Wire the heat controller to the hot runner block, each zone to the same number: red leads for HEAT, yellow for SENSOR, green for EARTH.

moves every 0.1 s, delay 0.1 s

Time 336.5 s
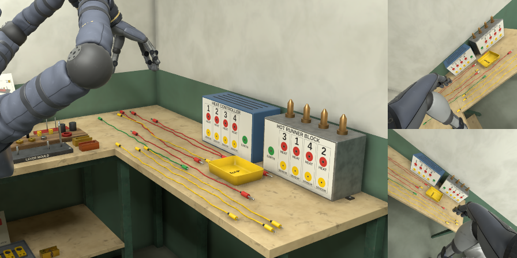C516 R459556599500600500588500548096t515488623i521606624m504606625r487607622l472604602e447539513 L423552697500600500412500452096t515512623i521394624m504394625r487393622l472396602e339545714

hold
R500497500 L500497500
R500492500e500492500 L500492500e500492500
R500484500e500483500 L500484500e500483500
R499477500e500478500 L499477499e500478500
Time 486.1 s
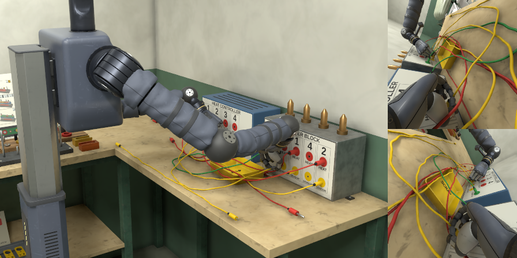C516 R568656662526595519441500581000t518538607i519552609m507544564r490542557l479541552e519605579 L523656732538591518456500590000t518461606i519448608m506457571r490459563l479461557e421619727

R502500501 L502501502
R504500503501500498500m500500502r500500502l500500501 L504501503
R507500505502500496500t501515490i503485489 L507500504
R511501507504500495500t502516490 L511500507501500499500
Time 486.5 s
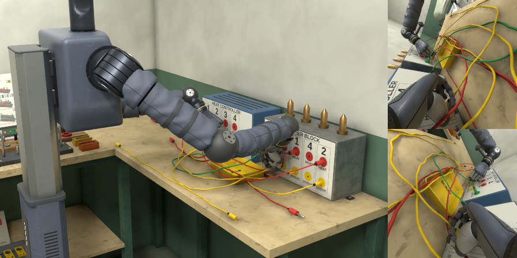C516 R569656662528594519441501581000t518538607i519552608m507544566r490542559l479541554e519606579 L523656732538591518456501590000t518461606i519448608m506457571r490459563l479461557e422619727

R515501508504500494500t502517490i504484489 L514501510
R516501509503501495500t502517489i504484488 L514502510501499499500
R514501509503501496500t502518489i504483488 L513500510
R512500507 L511500508
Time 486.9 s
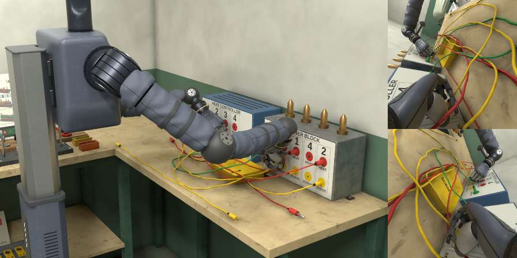C516 R570656663534591523442501581000t518538606i519551608m507544567r490542560l478541554e518607579 L524656733539590519456500590000t518461606i520448607m506457571r490459563l479461557e425618727

R510500505 L509500506500499499500
R506499503501500499500t502520488i504482487r500500499 L505500504
R503499502 L502499502
R503499502
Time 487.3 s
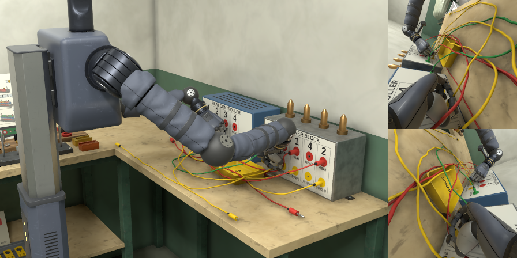C516 R570656663536590525441501581000t518538606i519551608m507544567r490542560l478541554e517608577 L524656733540590519456500590000t518461606i520448608m506457571r490459563l479461557e423618727

Rt502518489i504484488
Rt501515492i503486491
Rt501512494i502489493r500500501 L503500503
Rt501510495i502491494m500500501l500500501 Li501504498
R503500502t500506497i501497496m500500502r500500502l500500502 L502500502t500500499i500500499m500500501r500500501l500500501
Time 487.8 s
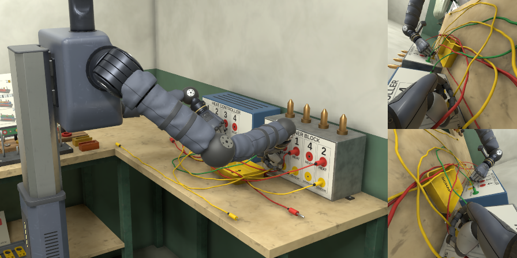C516 R570656663536590525441501581000t518538606i519551608m507544567r490542559l478541554e517608576 L524656733539590519456500590000t518461606i520448608m506457571r490459563l479461557e423619727

R502500501t499498500i499506499m499499505r500499504 Lt500505501i499493500m500500502r500500502l500500502
Rt499494500i498511500m499500505r500499504l501498504 L501500501t499508501i498489500m500500503
R500499501t499492500i498511500m500500505r500498504 L499500500t499507501i498490500r500500502
R498497500t499493500i499507500m500500502r500500502 L497498499r500501501l500500501
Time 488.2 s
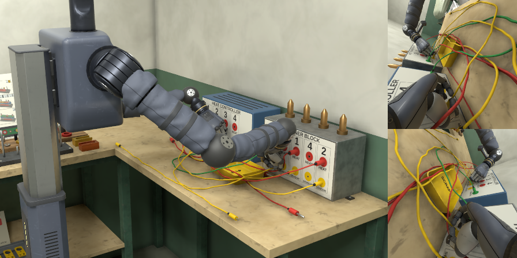C516 R570656663536590525442501581000t518536606i519557607m506543572r490541563l479540557e517608576 L525656733540590520456500590001t518466607i519442608m506457573r490459565l479461559e423619727

R497495498t500495501i500502500m500500501r500500502l500500501 L496493498t500501500i500498500
R497491497 L495485497500499500500
R497488497i500499500 L493477498500497500500i500501500
R497485498500501500500t499499500 L489469501500495500500e491500505
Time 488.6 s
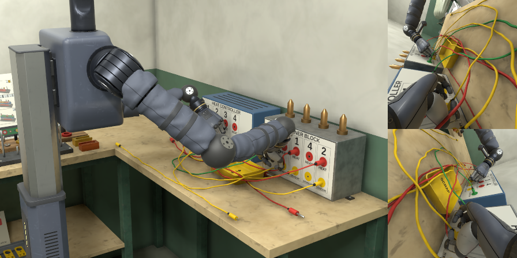C516 R569654662536590525442501581010t518529607i518564608m506544574r490540566l479539559e517608574 L523651733539590520454500589008t517469607i518436608m506457574r490460566l478461560e420618729

R496482498t499500500 L484463505500492500500
R496480497 L478461513501488500500
R496480497500501500500t498500500 L472464521501485500500
R497482497 L468472531501482500500t500501500
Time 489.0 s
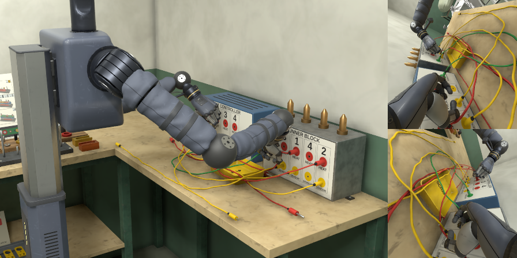C516 R568648662536590525442501582009t518530607i518563608m506544574r490540566l479539559e517607572 L517638735537590525445500583007t518468607i518437608m506457574r490460566l478461560e415618732

R497483497500501500500 L467481538501479500500
R496483499500501500500 L467490544501477500500e470499505
R494483499499502500500t499500500 L468496547501477500500e472500502
R492483500499503500500 L469501548502477500500e474500501
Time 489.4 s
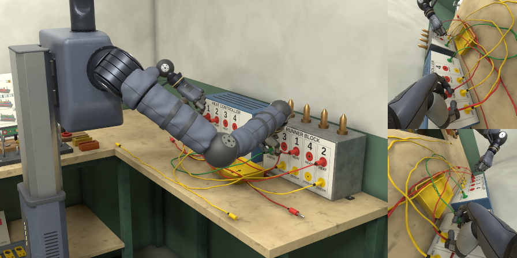C516 R566640661537590524444501583008t517530607i518563608m506544574r490540566l479539559e518605569 L502629752528589536422499563007t518469607i518437608m506457574r490460566l478461560e402617736

R490484501500504500500t501501500 L469504549502476500500
R489485502500505500500 L470506550502476500500
R487486503500507500500 L472508551502477500500
R486487503500507500500 L474511552501478500500
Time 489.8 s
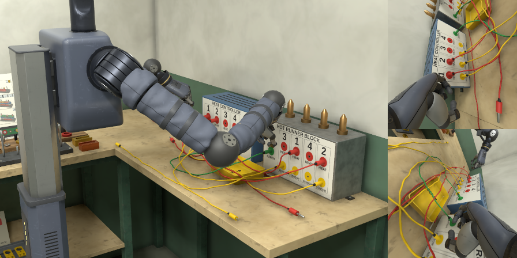C516 R562633661538590522449501586008t517531607i518563608m506544574r490540566l479539559e518604566 L488630773513588545405498532007t518469607i518437608m506457574r490460566l478461560e392616736

R487488504500507500500 L475514552501479500500e495502497
R487489506500507500500 L477517552502480500500
R487492508500507500500 L479520552502481500500
R488495509500508500500 L480520552502481500500
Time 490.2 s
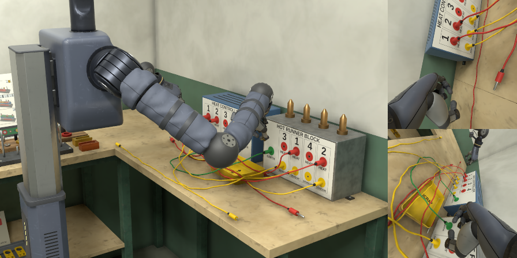C516 R557628663541590517459501591008t517531607i518563608m506544574r490540566l479539559e518604565 L476636796499588548400498500007t518469607i518437608m506457574r490460566l478461560e389616736

R488497510500508499500 L480520552502481500500
R488498511500507499500 L480521551502481500500
R488498511500507500500 L481521550502482500500
R489499511500508500500 L483521547501483499500
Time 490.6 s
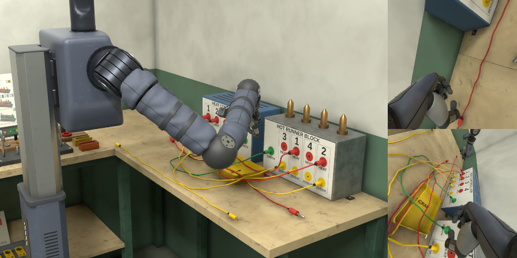C516 R551626667543589512471501596008t517531607i518563608m506544574r490540566l479539559e517606569 L465646821483587547405499469007t518469607i518437608m506457574r490460566l478461560e395614738

R489499511500508500500 L485521542501485500500
R490499510500506500500 L488519535502488500500
R492499508500505500500 L492516526502491500500
R494499505501504499500 L495511517501494500500
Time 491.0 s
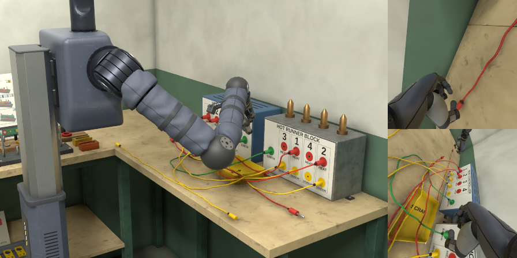C516 R547625671544589508480502598008t517531607i518563608m506544574r490540566l479539559e516608572 L458654837475586544413499451007t518469607i518437608m506457574r490460566l478461560e402611741

R496500503 L498506510501496500500
R498500501500501500500 L500503504
hold
hold
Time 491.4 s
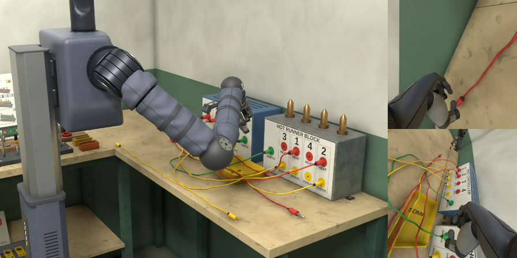C516 R545625673545589506484501599008t517531607i518563608m506544574r490540566l479539559e516609574 L456657842472586543416500445007t518469607i518437608m506457574r490460566l478461560e407608743

hold
hold
L500503499
L500506499
L500511499
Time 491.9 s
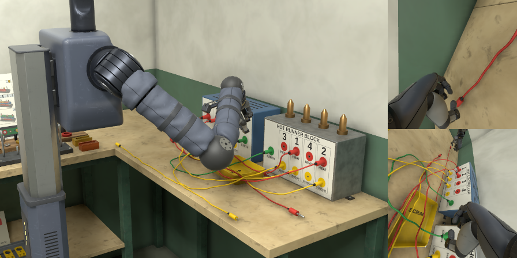C516 R545625673545589506484501599008t517531607i518563608m506544574r490540566l479539559e516609574 L457658842472586543416500445007t518469607i518437608m506457574r490460566l478461560e407609743

L500514499
L500515499
L500513500
L500509500
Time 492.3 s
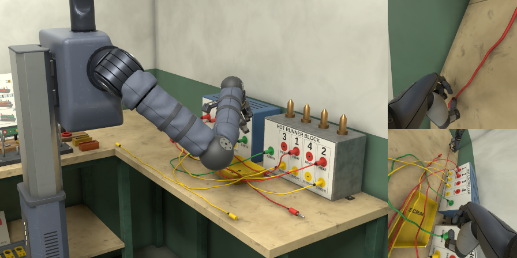C516 R545625673545589506484501599008t517531607i518563608m506544574r490540566l479539559e516609574 L457664841472586543416500445007t518469607i518437608m506457574r490460566l478461560e408609742

L500505499500501501500
hold
L500500500500500500500
hold
L500500500
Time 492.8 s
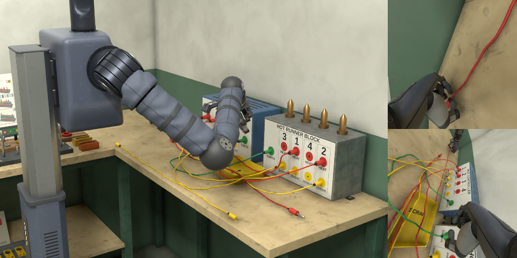C516 R545625673545589506484501599008t517531607i518563608m506544574r490540566l479539559e516609574 L457666841472586543416500446007t518469607i518437608m506457574r490460566l478461560e409609742

Lt500496500i500504500
R499500502500501500500 Lt500495500i501505500
R498500504500502500500 Li501505500
R496501507500503500500 Li501505500
R495501509500505500500 Lt500499500i500505500
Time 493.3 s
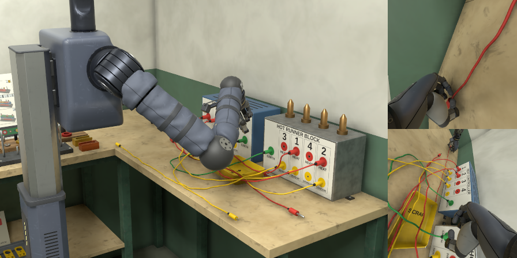C516 R545625674545589506486501599008t517531607i518563608m506544574r490540566l479539559e515609575 L457666841472586543416500446001t518465607i519441608m506457574r490460566l478461560e409609742

R494501512500506500500 Lt500499500i500505500
R493501514500507499500 Lt500498500i500505500
R493502515500507499500 Lt500497500i501505499
R493502515500507500500 L499498500t500500499i500502499
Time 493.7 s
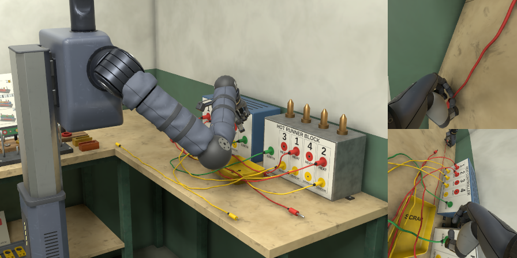C516 R542626678545589502494501600008t517531607i518563608m506544574r490540566l479539559e514611581 L457666841472586543416500446000t518464607i519446609m506457574r490460566l478461560e409609742

R493501515500508500500 L498493500t501489493i502512492m500500499r500500499l500500499
R492501515500508499500 L497487500500499500500t503479485i505520484m500500497r500500497l501500497
R492501514500507499500 L493478499500498500500t504471478i506526476
R493501514500507500500 L488470499500497500500t504474481i505523479m500500497r500500497l501499497
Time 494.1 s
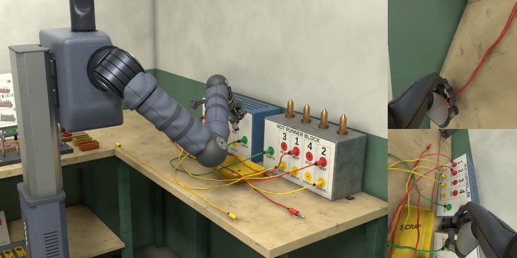C516 R539627685546589496506501600008t517531607i518563608m506544574r490540566l479539559e512613589 L456663841471586543416499445000t518462605i520449607m506457573r490460565l479461559e408609742

R493502514500507500500 L481464497500496500500t503478485i504520484m500500497r500500497l501500497
R492502515501507499500 L475463494500496500500t503482488i504517487m500500497r500500497l500500498e475505497
R493501515500508499500 L467466490500495500500t502485491i503515490m500500497r500500497l500500498
R493501514500508500500 L462470486500494500500t501488493i502512492m500500497r500499497l500500498
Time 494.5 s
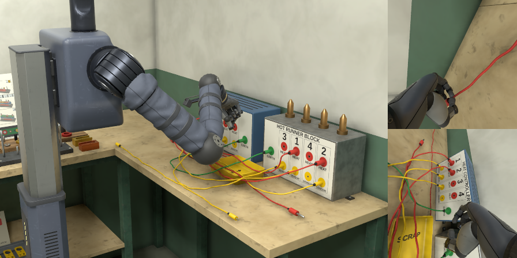C516 R536628691545589492516501599008t517531607i518563608m506544574r490540566l479539559e509614598 L448649840469586542419500441000t518461606i520449608m506457569r490460561l479460555e398611741

R493501514500507500500 L458475483500493500500t501491495i502510494m500500497r500499498l500499498
R492502514500507499500 L456480481499493500500t500494497i501507496m500499499r499498500l500499500
R493502514500507499500 L455486479499493500500t501496498i501505497m500500502r499499502l500500502
R493502515501507500500 L455491479500493500500m500500504r500500503l500501503
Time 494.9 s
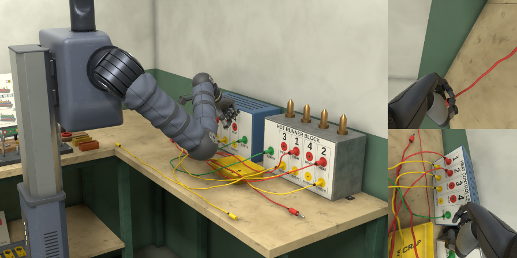C516 R533628697544589486527501596008t518531607i518563608m506544574r490540566l479539559e506614606 L431638832466586539425500434000t518461606i520449608m506456566r490459558l479460553e383613737

R494502514501507500500 L455496478500494501500t500494497i500506496r500500503
R495503513500507499500 L456499477499494501500r500500502
R496504512500506499500e496495515 L457500478499494500500t501493496i501507495
R496504512500506500500e500493513 L458501480499494500500t501492496i502508495
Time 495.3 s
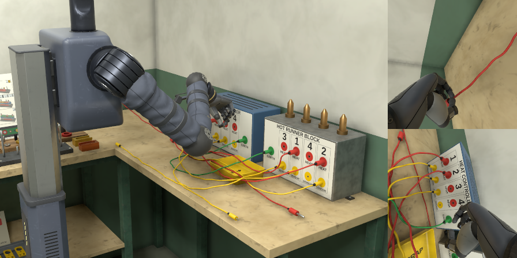C516 R530629703543588482538500593008t518531607i518563608m506544574r490540566l479539559e502613614 L412635823463586536431500427000t517462606i519449609m506456569r490459562l478460556e368616728

R497505512500506500500e500492513 L460501483500494501500
R497505512500505500500e499492513 L463500486500495501500t501491495i502509494
R498505511500505500500e499492512 L466500491499496500500
R498506511500506500500e499492512 L469500495499496500500t501490495i502510493m500500499r500500499
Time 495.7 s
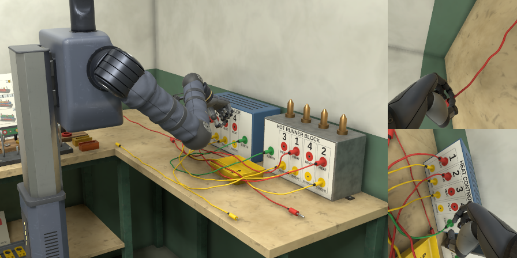C516 R528631708542588478545501589008t518531607i518563608m506544574r490540566l479539559e502610620 L395635815460586533437500422000t517462606i519449608m506456569r490459562l478461556e359619717

R499509510501505499500e501491510 L472500500500497500500t501489494m500500498r500500498l501499499
R500512508501504500500e503491507 L475500504500497501500i502511492r500499497l501499498
R501515506500502500500e505492504 L479500507t501488494i502512492m500499498
R500517504500501500500e505494502 L484499509500499500500t501488493i502512491m500499498r500499498l500499498
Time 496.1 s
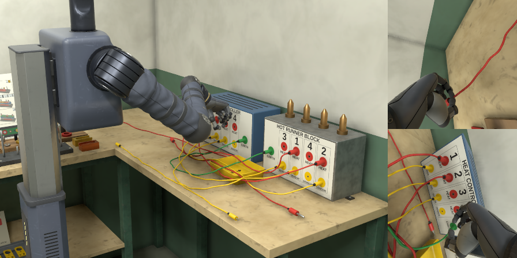C516 R528635712540588475552500585008t518531607i518563608m506544574r490540566l479539559e502606624 L382635814458586530441500419000t518461606i520449608m506456568r490459560l479460555e355618714

R501515501e504496500 L488499508500499500500t502487493
R501512500e503497499 L491499505t502487492i503513490m500500498r500499498
Re504496499 L495499503t502486492i503514490l500500499
R500502500 Lt502485491
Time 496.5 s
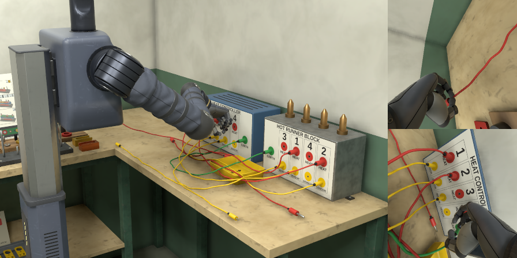C516 R528642713540588475553500585008t518531607i518563608m506544574r490540566l479539559e504604624 L376635817458586529442500418000t517461606i519449608m506455566r490458558l478459553e354617715

L500500500i503515489m500500499l500500499
Lt502484490r500500499
Lm500499499
Ll500499499
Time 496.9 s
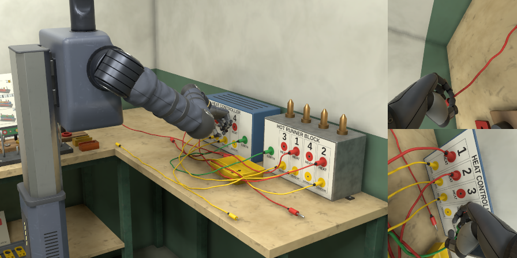C516 R528642713540588475553500585008t518531607i518563608m506544574r490540566l479539559e505603624 L376635818458586529442500418000t518461606i520449608m506455564r490457557l478459552e354616715

R500500500e503497500 Lm500500499
R500503501501501499500e503497501
R501508502502502498500e501498501 Lr499499499
R501514505504503497500e499498503
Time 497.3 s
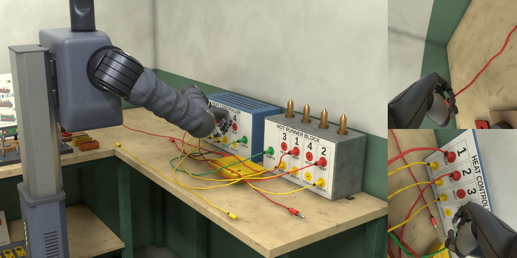C516 R528643714540588475553499585008t518531607i518563608m506544574r490540566l479539559e505602625 L376635818458586529442500418000t518461606i520449608m506455563r490457556l478458551e354617715

R501519507505505496500e497497505
R501522508506505496500e495498508
R501523508505504496500e494498509
R501523508503502497500e493497511
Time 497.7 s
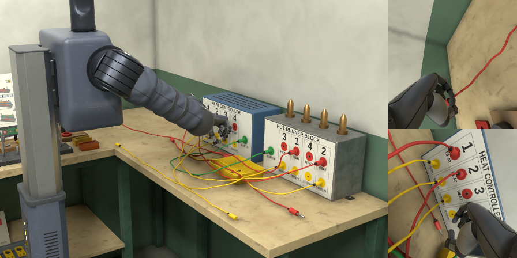C516 R528651717543588479558491581008t518531607i518563608m506544574r490540566l479539559e504602627 L376635818458586529442500418000t518461606i520449608m506455563r489457556l478458551e354616715

R501521508502501498500e491499511
R501519507
R500517506
R499514504
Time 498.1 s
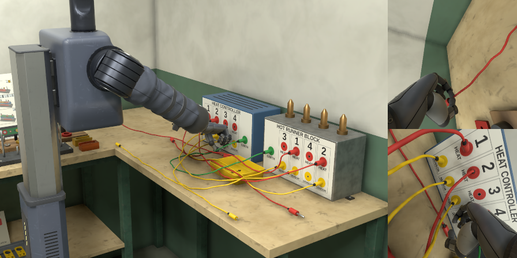C516 R529660720546587480560486579008t518531607i518563608m506544574r490540566l479539559e500601631 L376635818458586529442500418000t518461606i520449608m506455563r489457556l478458551e354617715

R500511501
R500509500
R500507500
hold
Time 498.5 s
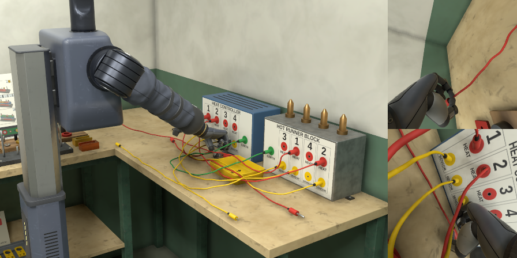C516 R529665721546587481560486579008t518531607i518563608m506544574r490540566l479539559e497602633 L376635818458586529442500418000t518461606i520449608m506455563r489457556l478458551e354617715

R500502500
R500502500
hold
hold
R500502500501501503500
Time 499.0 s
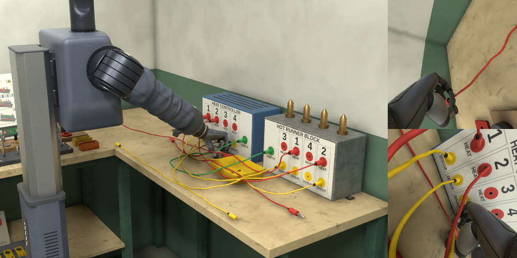C516 R529666721546587481560485579008t518531607i518563608m506544574r490540566l479539559e496603633 L376635818458586530442500418000t518461606i520449608m506455563r489457556l478458551e354617715

R500501500504501506500
R501501500504501506500
R501500500503500504500
hold
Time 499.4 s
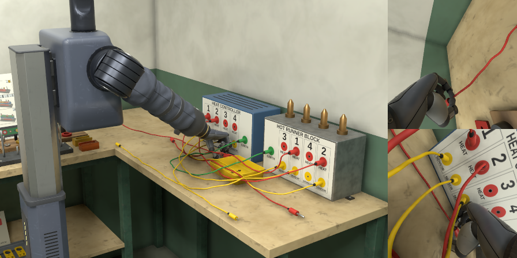C516 R529666722539591485562486577008t517531607i518563608m506544574r490540566l479539559e498604631 L376635818458586529442500418000t518461606i520449608m506455563r489457556l478458551e354617715

hold
hold
Rt500504500i501495500
hold
Rt500504500i500495500
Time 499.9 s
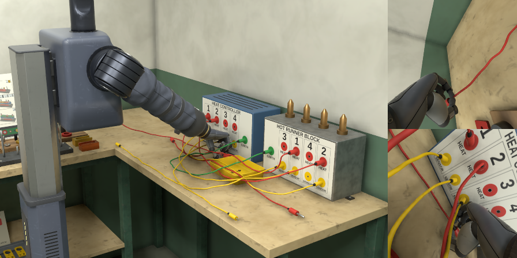C516 R529666722538591486562486577005t518533607i518561608m506544574r490540566l479539559e498604631 L376635818458586529442500418000t518461606i520449608m506455563r489457556l478458551e354617715

Ri500495500
Rt500502500i500495500
Rt500502500i501495500
Rt500502500i501495500
